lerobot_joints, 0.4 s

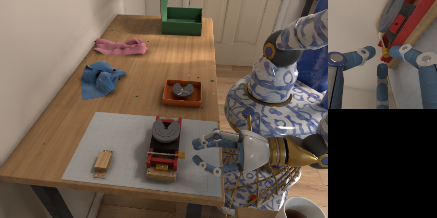R joints -82 42 -31 127 -76 64 -18, 463 142 69, 79 -60 -15, -11 10 -99, 25, tips 0 -20 147, 18 10 146, -18 10 147. Torso joints 404. Base. Camera 703 414 504, -36 -66 -66, -88 48 0
{"j1.pos": -82.2, "j2.pos": 42.2, "j3.pos": -31.0, "j4.pos": 126.7, "j5.pos": -75.9, "j6.pos": 63.9, "j7.pos": -18.3, "grip.pos": 18, "thumb_x.pos": 0.0, "thumb_y.pos": -20.3, "thumb_z.pos": 146.6, "index_x.pos": 17.6, "index_y.pos": 10.1, "index_z.pos": 146.4, "middle_x.pos": -18.0, "middle_y.pos": 10.4, "middle_z.pos": 146.8, "t1.pos": 404.1, "forward.pos": 0.0, "left.pos": 0.0, "turn_left.pos": 0.0}

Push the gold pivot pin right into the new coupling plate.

{"j1.pos": -83.0, "j2.pos": 47.7, "j3.pos": -30.6, "j4.pos": 126.0, "j5.pos": -76.9, "j6.pos": 65.9, "j7.pos": -15.1, "grip.pos": 18, "thumb_x.pos": 0.0, "thumb_y.pos": -20.4, "thumb_z.pos": 146.6, "index_x.pos": 18.2, "index_y.pos": 10.6, "index_z.pos": 146.9, "middle_x.pos": -18.3, "middle_y.pos": 10.7, "middle_z.pos": 147.0, "t1.pos": 404.2, "forward.pos": 0.0, "left.pos": 0.0, "turn_left.pos": 0.0}
